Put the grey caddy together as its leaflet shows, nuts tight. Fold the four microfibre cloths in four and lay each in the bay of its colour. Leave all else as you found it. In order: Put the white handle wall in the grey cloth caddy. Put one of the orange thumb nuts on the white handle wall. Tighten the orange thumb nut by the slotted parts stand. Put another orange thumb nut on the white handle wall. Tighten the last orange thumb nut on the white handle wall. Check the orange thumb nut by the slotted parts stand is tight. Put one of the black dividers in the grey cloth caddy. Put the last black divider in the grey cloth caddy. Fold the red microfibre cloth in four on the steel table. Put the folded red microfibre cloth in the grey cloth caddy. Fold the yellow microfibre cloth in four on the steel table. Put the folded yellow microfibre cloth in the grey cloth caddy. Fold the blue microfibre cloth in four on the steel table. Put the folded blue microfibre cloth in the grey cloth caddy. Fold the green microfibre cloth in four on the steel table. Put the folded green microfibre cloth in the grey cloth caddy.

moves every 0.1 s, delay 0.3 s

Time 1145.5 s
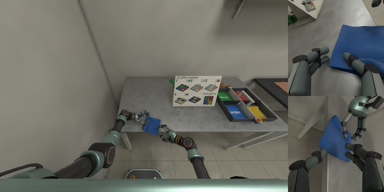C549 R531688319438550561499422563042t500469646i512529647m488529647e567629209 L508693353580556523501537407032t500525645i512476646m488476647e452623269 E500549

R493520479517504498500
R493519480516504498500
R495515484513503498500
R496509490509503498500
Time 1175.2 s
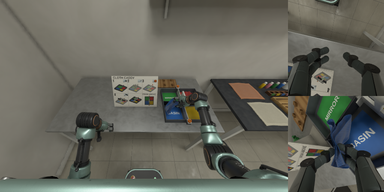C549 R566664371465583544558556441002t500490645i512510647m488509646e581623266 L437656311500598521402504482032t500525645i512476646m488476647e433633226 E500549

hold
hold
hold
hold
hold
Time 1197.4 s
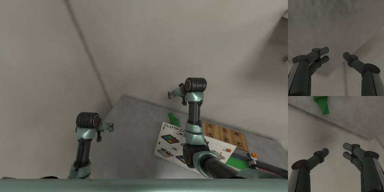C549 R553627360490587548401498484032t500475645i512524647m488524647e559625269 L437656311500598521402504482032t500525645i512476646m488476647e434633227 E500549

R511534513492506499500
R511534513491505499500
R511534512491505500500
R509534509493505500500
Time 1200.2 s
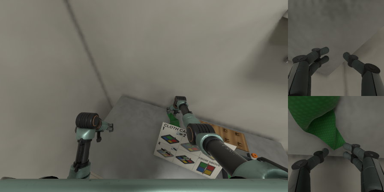C549 R567703370497598518402494520032t500475645i512524647m488524647e564611287 L437656310500598521402504482032t500525645i512476646m488476647e433633226 E500549

hold
hold
R499499499
hold
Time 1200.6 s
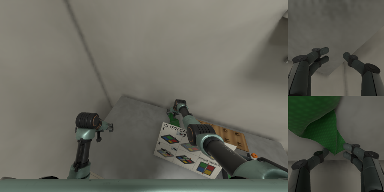C549 R567706369497598520403493521032t500475645i512524647m488524647e564612287 L437656310500598521402504482032t500525645i512476646m488476647e433633226 E500549

R499499499
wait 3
R500502498501500499500
R500506498502500499500
R500508498503500500500
R500507499503500500500
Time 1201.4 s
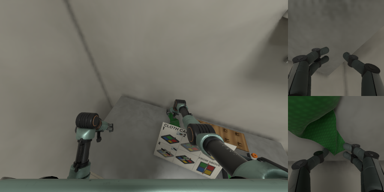C549 R566706370497598520403493521032t500475645i512524647m488524647e564612287 L437656310500598521402504482032t500525645i512476646m488476647e433633226 E500549

hold
R500500498
R500500498
hold
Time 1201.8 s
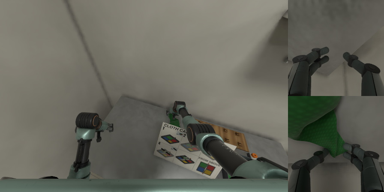C549 R567709370498597524402493521032t500475645i512524647m488524647e564611287 L437656310500598521402504482032t500525645i512476646m488476647e433633226 E500549

R500500498
Rt500503501i500495500m500495500
Rt500504501m500494500
Ri500494500
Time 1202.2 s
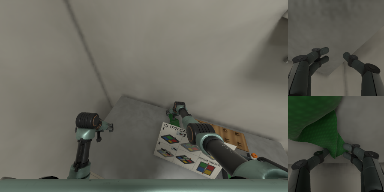C549 R567709370498597524402493521032t500475645i512524647m488524647e564611288 L437656310500598521402504482032t500525645i512476646m488476647e433633226 E500549

Rt500506500i500494500m500494500
Rt500506500i500494500m500494500
Rt500506500i500494500m500494500
Rt500506500i500494500m500494500
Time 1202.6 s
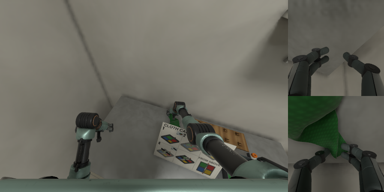C549 R567709370498597524402493521024t500478646i512519647m488519647e564612288 L437656310500598521402504482032t500525645i512476646m488476647e433633226 E500549

Rt500506500i500494500m500494500
Rt500506500i500494500m500494500
Rt500506499i500494499m500494499
Rt500506499i500493499m500494499
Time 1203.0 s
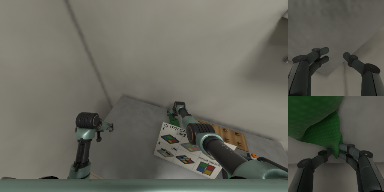C549 R567709370498597524402493521009t500485646i512513647m488511647e564611288 L437656310500598521402504482032t500525645i512476646m488476647e434633226 E500549

Rt500506499i500494499m500494499
Ri500494500m500495500
Rt500501499i500493499m500494499
Rm500494499
Ri500492499
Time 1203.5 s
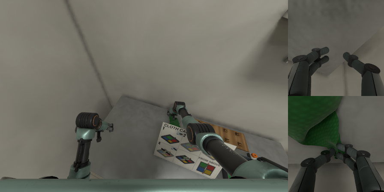C549 R566709370498597524403492521001t500490646i512509647m488506647e564611288 L437656310500598521402504482032t500525645i512476646m488476647e433633226 E500549

Rt500503499i500497499m500497499
Rt500507497i500495497m500495497
Rt500510496i500493496m500492496
Rt500511496i500492496
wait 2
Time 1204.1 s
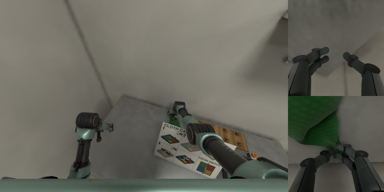C549 R566709370497597524403492521000t500489646i512507647m488504647e564611288 L437656310500598521402504482032t500525645i512476646m488476647e433633226 E500549

Rt500515493i500488495m500488494
Rt500521489i500482492m500482491
Rt500522488i500481491m500481490
Rt500522488
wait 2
R501489498497499499500
R500475499493499499500
R497461502492499499500
R496455501493500498500
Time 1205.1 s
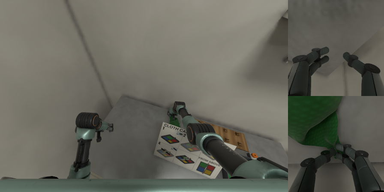C549 R567708369498597522402493521000t500490645i512506647m488504648e564612287 L437656310500598521402504482032t500525645i512476646m488476647e433633226 E500549

R494453499496503498500
R493453498499507500500
R494456498502511502500
R494456498504513503500
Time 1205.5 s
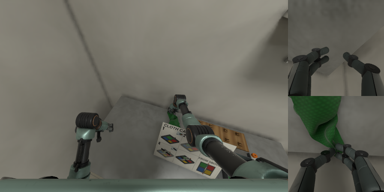C549 R565691370500599514402497522000t500490645i512506647m488504647e562614284 L437656310500598521402504482032t500525645i512476646m488476647e433633226 E500549

R494457497505515504500
R494456498505515504500
R494457498505515504500
R494458498505515505500
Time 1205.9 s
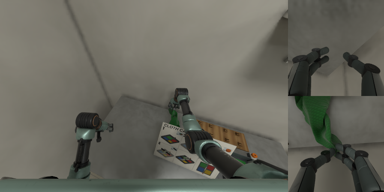C549 R562673370499598519408492538000t500490645i512506647m488504647e562618279 L437656310500598521402504482032t500525645i512476646m488476647e433633226 E500549

R493463496505515506500
R492468495505514506500
R491472494504514507500
R491475494504513508500t500516493i500486494m500486493
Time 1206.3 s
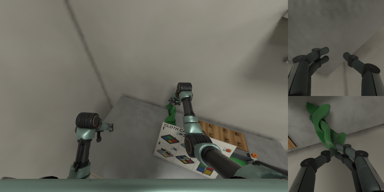C549 R560657369498597526419483556000t500490645i512506647m488504647e561620277 L437656310500598521402504482032t500525645i512476646m488476647e433633226 E500549

R491475494505513508500t500510496i500491497m500491496
R490476493505513508500
R490476493504514508500i500490496
R490475493504514508500
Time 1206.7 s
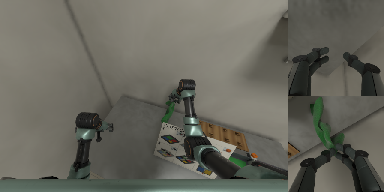C549 R556646367493594533433471569000t500490645i512507647m488504647e560622274 L437656310500598521402504482032t500525645i512476646m488476647e433633226 E500549

R490476494504513507500t500511495
R490475494505513507500
R491476493505514508500
R490476493504514508500
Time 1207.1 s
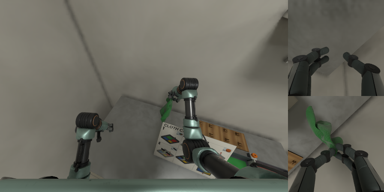C549 R552636365490591541451460578000t500490646i512507648m488504647e557623272 L437656310500598521402504482032t500525645i512476646m488476647e433633226 E500549

R490476493504513508500
R491476494504513507500
R492480494504511506500
R494484495503508505500
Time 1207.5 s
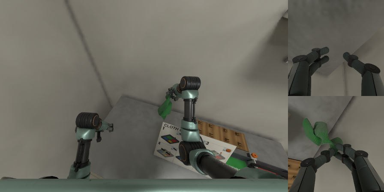C549 R548628363489588547470452582000t500490646i512507648m488504647e554623271 L437656310500598521402504482032t500525645i512476646m488476647e433633226 E500549

R497491497502505503500
hold
R500499499500500500500
hold
